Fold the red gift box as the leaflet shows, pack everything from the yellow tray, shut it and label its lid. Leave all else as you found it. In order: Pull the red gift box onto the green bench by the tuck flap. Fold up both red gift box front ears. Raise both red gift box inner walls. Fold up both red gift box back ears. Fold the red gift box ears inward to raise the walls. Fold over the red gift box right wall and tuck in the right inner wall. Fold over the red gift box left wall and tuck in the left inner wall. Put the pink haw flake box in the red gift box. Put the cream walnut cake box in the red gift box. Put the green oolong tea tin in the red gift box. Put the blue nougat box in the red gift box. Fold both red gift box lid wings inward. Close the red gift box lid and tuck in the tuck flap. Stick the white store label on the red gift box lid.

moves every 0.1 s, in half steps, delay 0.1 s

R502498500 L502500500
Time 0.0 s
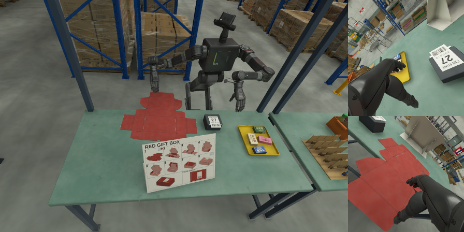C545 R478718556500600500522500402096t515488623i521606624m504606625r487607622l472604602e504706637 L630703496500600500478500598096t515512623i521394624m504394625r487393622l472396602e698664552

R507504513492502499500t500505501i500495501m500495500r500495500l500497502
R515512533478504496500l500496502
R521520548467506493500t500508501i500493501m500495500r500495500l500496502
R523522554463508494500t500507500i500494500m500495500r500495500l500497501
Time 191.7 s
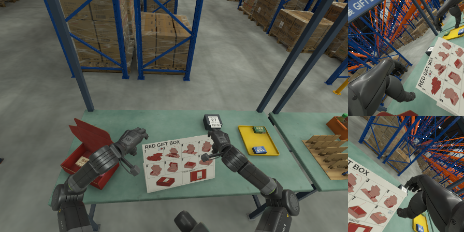C545 R562664377504592538487463592065t515507624i521587625m504587625r488587621l473587609e627670313 L477655362513590541455542421065t515493625i521413626m504413625r487413622l473411609e411682314

B512432517
B512431518
B512433518
B512434517
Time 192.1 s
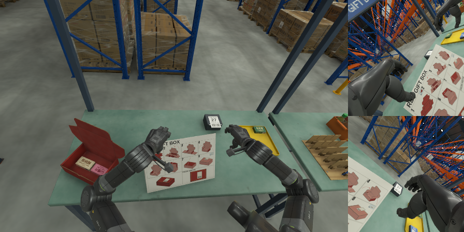C545 R586664385501592538482463591065t515507624i521587625m504587625r488587621l473587609e654670325 L501655366511590542460542419065t515493625i521413626m504413625r487413622l473411609e438682315

B512435516
B511436516
B511437516
B511438516
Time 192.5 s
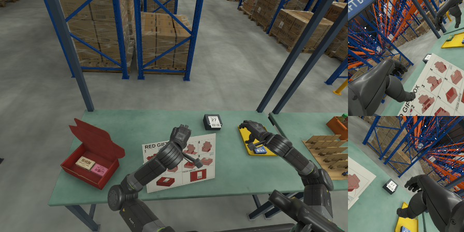C545 R608664394499592538477463590065t515507624i521587625m504587625r488587621l473587609e679670338 L525655371509590542464542417065t515493625i521413626m504413625r487413622l473411609e464682316

B511442515
B510443515
B509445514
B509448513
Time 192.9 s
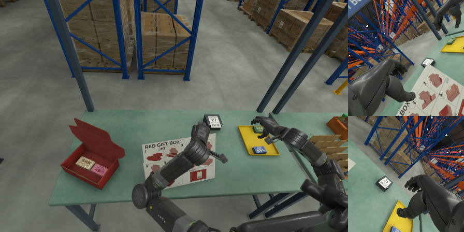C545 R627664404497592538473463589065t515507624i521587625m504587625r488587621l473587609e701670351 L545655377506590542468542415065t515493625i521413626m504413625r487413622l473411609e487682319

B509451512
B508453512
B508454512
B507458511
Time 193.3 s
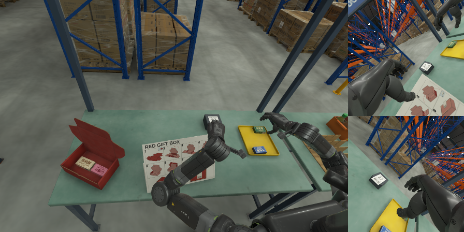C545 R643664412496592538469463588065t515507624i521587625m504587625r488587621l473587609e719670362 L563655382505590543471542414065t515493625i521413626m504413625r487413622l473411609e507682322

B507460510
B506464509
B506467508
B505470508
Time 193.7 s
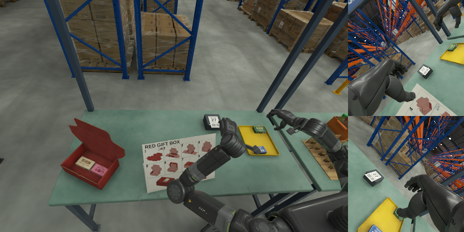C545 R656664420495592538466463587065t515507624i521587625m504587625r488587621l473587609e733670372 L576655387503590543474542413065t515493625i521413626m504413625r487413622l473411609e522682325

B505473507
B504476506
B503480505
B502484504
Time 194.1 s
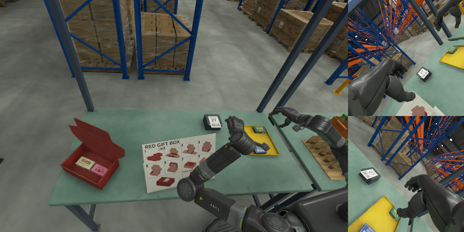C545 R665664425494592538465463586065t515507624i521587625m504587625r488587621l473587609e743670379 L586655391503590543476542413065t515493625i521413626m504413625r487413622l473411609e533682328

B502487503
B502490503
B501494502
hold
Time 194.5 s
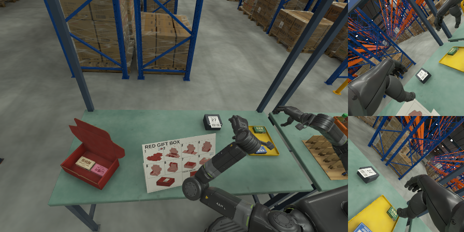C545 R669664427494592538464463585065t515507624i521587625m504587625r488587621l473587609e747670383 L590655392502590543477542412065t515493625i521413626m504413625r487413622l473411609e538682329

hold
hold
R510528523495506492500t500499500m500501500r500501500l500503500
R523562550491514487500
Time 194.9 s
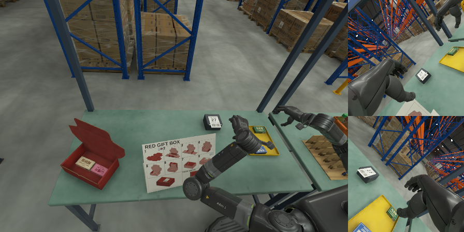C545 R669664428494592538463463585065t515507624i521587625m504587625r488587621l473587609e748670383 L590655392502590543477542412065t515493625i521413626m504413625r487413622l473411609e538682329

R528584564488518483500
R528586564488518483500
R526586562488516483500
R526584560488516483500
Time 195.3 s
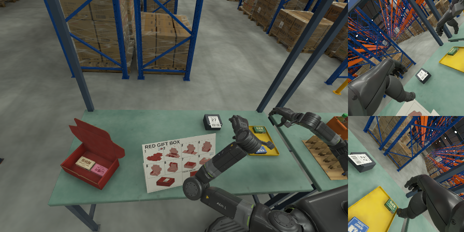C545 R674679439508595530470473592066t515506624i521587625m504587625r488588621l473590609e746674382 L590655392502590543477542412065t515493625i521413626m504413625r487413622l473411609e538682329

R528586560490518483500
R528586562490518485500e477514506
R526586562490516483500
R528586564488516483500
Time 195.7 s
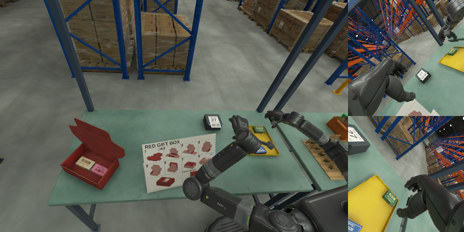C545 R680697452522595520479484596066t515506624i521587625m504588625r488588621l473590609e742678383 L590655392502590543477542412065t515493625i521413626m504413625r487413622l473411609e539682329

R526588562488516483500
R526588562490516483500
R526588560490516483500
R526582556490516485500
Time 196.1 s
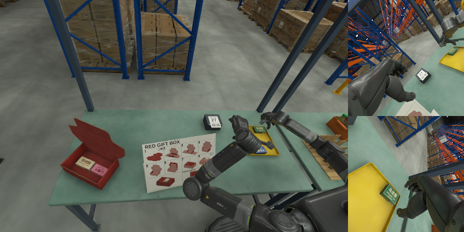C545 R686716465535593509489495599066t515506624i521587625m504588625r488588621l473590609e733681386 L590655392502590543477542412065t515493625i521413626m504413625r487413622l473411609e539682329

R515552535495510490500
hold
hold
hold
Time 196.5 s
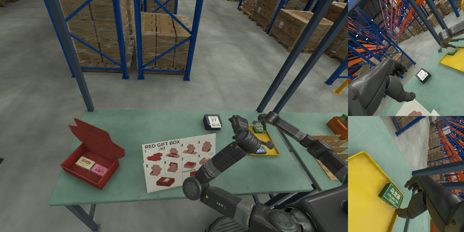C545 R690728472543590501496501600066t515506624i521587625m504588625r488588621l473590609e723683388 L590655392502590543477542412065t515493625i521413626m504413625r487413622l473411609e538682329

hold
R500498500
R500502500
R500520500
